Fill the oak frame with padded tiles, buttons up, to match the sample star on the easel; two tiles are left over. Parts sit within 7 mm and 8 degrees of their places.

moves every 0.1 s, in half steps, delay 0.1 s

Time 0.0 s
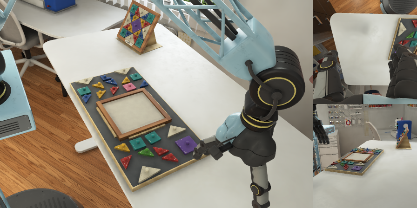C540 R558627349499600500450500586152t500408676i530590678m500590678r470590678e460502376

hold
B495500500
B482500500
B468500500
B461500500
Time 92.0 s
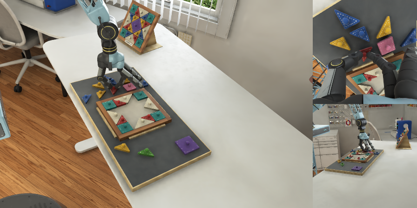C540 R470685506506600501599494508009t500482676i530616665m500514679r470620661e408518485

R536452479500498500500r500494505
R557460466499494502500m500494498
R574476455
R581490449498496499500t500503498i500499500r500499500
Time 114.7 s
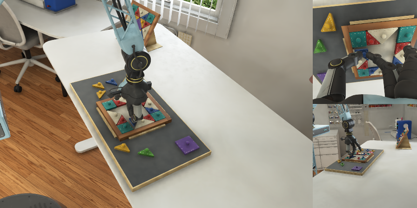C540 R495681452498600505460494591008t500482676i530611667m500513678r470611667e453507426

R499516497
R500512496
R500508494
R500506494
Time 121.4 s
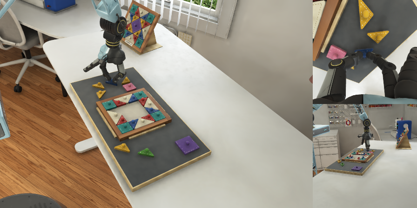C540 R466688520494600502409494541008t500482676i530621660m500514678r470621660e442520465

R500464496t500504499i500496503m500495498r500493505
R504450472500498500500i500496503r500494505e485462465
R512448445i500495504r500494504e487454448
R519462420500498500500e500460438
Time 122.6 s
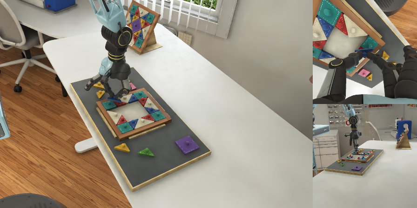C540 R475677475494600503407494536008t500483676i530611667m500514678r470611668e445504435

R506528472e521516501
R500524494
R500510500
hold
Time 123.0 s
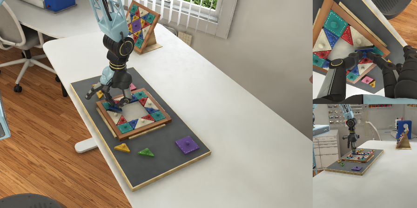C540 R476682469494600502407494536008t500483676i530611667m500514678r470611668e449506432

hold
R501502498
R501504496500498500500
R501508496
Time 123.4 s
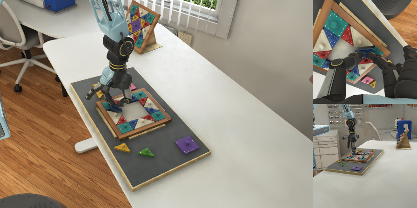C540 R477682469494600502407494536008t500483676i530611667m500514678r470611668e449506432

R501512498
R498514499
R496514500
R492510499
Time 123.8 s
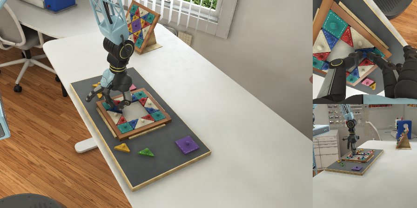C540 R476685468494600502407494535008t500483676i530611667m500514678r470611668e451508433

R492504499
R494502498
hold
hold
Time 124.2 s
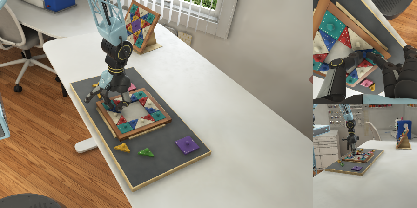C540 R475685468494600502407494535008t500483676i530611667m500514678r470611668e451508434

R500500500t500502499m500498499
Rt500499500m500499500
Rm500501500
Rt500499500
R500498500t500499500m500501500
R500494500t500498500m500501500
R497484503t500495500i500501499m500505500r500501499
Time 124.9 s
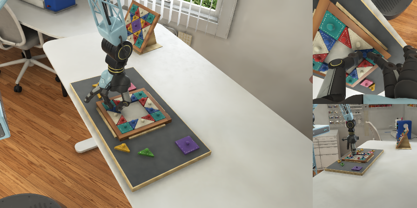C540 R475685468494600502407494535011t500482676i530611667m500515679r470611668e451508434

R492474510i500507495r500507495
R474474535500498500500t500497500i500510493r500510492
R455482564i500509494r500510492
R445492580500498500500i500507495r500507494
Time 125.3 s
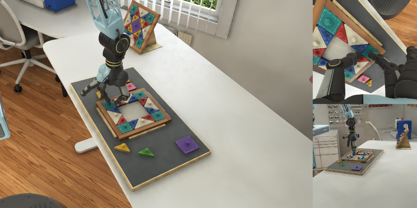C540 R470680476494600502406494534020t500477676i530620661m500520679r470620661e445505436

R442498583500496500500i500504497
R443504579i500502498r500503498
R448510572502496501500e473510556
R462518552e483516545
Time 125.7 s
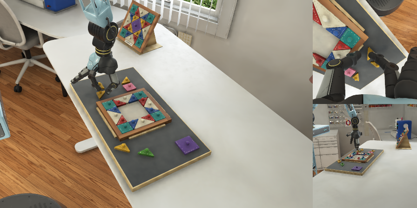C540 R459680491494600502406494532020t500477676i530624658m500520679r470624657e440505446

R479522528e497518531
R494516511500500500500e505512515
Re505504504
hold
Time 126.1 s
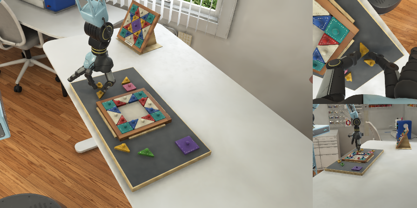C540 R455684497494600502405494532020t500477676i530624657m500520679r470625657e438509453

hold
R499510497
R500520496
R501520496
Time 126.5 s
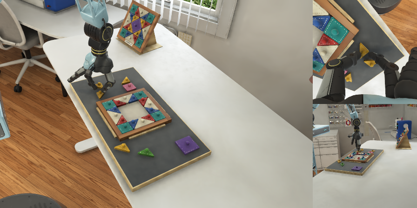C540 R455686496494600502405494531020t500477676i530624657m500520679r470625657e439510454

R501514498
hold
hold
hold
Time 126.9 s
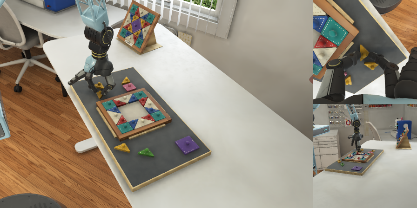C540 R455688496494600502405494531020t500477676i530624657m500520679r470625657e440511455

R500500500t500502500m500497500
Rt500506500m500494500
Rm500494500
Rt500506500m500493500
Rt500506500m500493500
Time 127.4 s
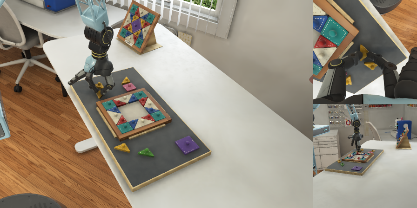C540 R455688496494600502405494531010t500482676i530624657m500515679r470625657e440511455

Rt500502499i500499501m500495498r500499501
R500498500t500503498i500494505m500494496r500496503
R500484500i500493506r500495505
R503466497i500493506r500494505
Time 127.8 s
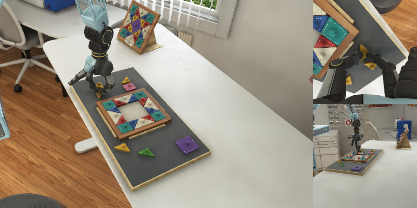C540 R455687496494600502405494531008t500482676i530621660m500514678r470622660e440511455

R517454483500498500500i500494505m500496499r500493506
R538450467500496500500
R556464453500494500500i500499500r500498502
R566480443500494500500i500501499m500495498r500501499
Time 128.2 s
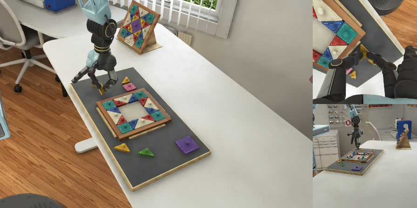C540 R461678491495600502405494529009t500483676i530614666m500514678r470615665e438505447

R570494438499494502500i500499500e533500451
R572500439500494500500i500496502
R567506442500496500500
R558512447500496500500
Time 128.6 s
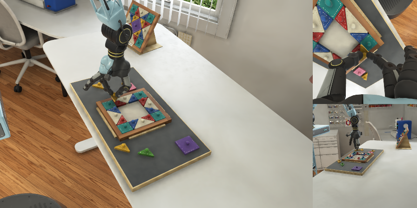C540 R477677477494600502403493525008t500483676i530611667m500514678r470614666e447505433

R538522467
R515528488
R501520498
hold
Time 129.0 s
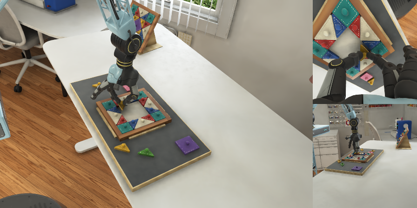C540 R482681472493600502403493524008t500483676i530610667m500514678r470613666e452508431

hold
hold
R500508500500498500500
R501518498500496500500
